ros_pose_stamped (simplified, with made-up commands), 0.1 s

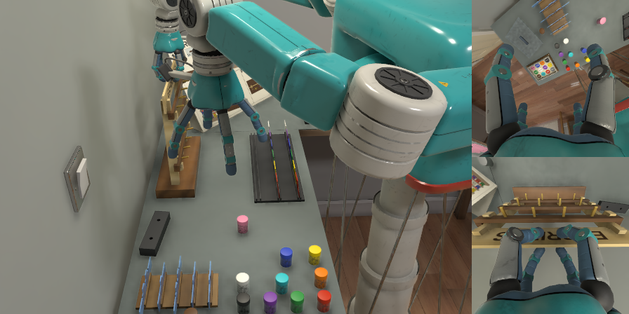R 452 -474 308, 5 0 -100, 87 49 5, 31, tips 0 -23 123, 22 0 123, 0 22 123, -22 0 122. L 456 120 428, 0 0 -100, 1 -100 0, 126, tips 0 73 123, 73 0 123, 0 -73 123, -73 0 123. Base. Camera 593 751 812, -21 -82 -54, -96 27 -3
right_pose: {position: {x: 0.4523, y: -0.4736, z: 0.3081}, orientation: {x: 0.507, y: 0.861, z: 0.014, w: 0.022}}
right_gripper: {position: 0.0315}
right_thumb: {thumb_x: 0.0000, thumb_y: -0.0229, thumb_z: 0.1227}
right_index: {index_x: 0.0220, index_y: 0.0000, index_z: 0.1226}
right_middle: {middle_x: 0.0000, middle_y: 0.0220, middle_z: 0.1226}
right_ring: {ring_x: -0.0221, ring_y: 0.0000, ring_z: 0.1223}
left_pose: {position: {x: 0.4563, y: 0.1202, z: 0.4278}, orientation: {x: 1.000, y: 0.007, z: -0.001, w: 0.000}}
left_gripper: {position: 0.1261}
left_thumb: {thumb_x: 0.0000, thumb_y: 0.0727, thumb_z: 0.1231}
left_index: {index_x: 0.0728, index_y: 0.0000, index_z: 0.1231}
left_middle: {middle_x: 0.0000, middle_y: -0.0728, middle_z: 0.1231}
left_ring: {ring_x: -0.0728, ring_y: 0.0000, ring_z: 0.1231}
base: {forward: 0.0000, left: 0.0000, turn_left: 0.000}

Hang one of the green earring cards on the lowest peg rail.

right_pose: {position: {x: 0.4520, y: -0.4740, z: 0.3107}, orientation: {x: 0.507, y: 0.861, z: 0.014, w: 0.022}}
right_gripper: {position: 0.0306}
right_thumb: {thumb_x: 0.0000, thumb_y: -0.0218, thumb_z: 0.1234}
right_index: {index_x: 0.0219, index_y: 0.0000, index_z: 0.1233}
right_middle: {middle_x: 0.0000, middle_y: 0.0221, middle_z: 0.1235}
right_ring: {ring_x: -0.0219, ring_y: 0.0000, ring_z: 0.1230}
left_pose: {position: {x: 0.4565, y: 0.1202, z: 0.4277}, orientation: {x: 1.000, y: 0.007, z: -0.001, w: 0.000}}
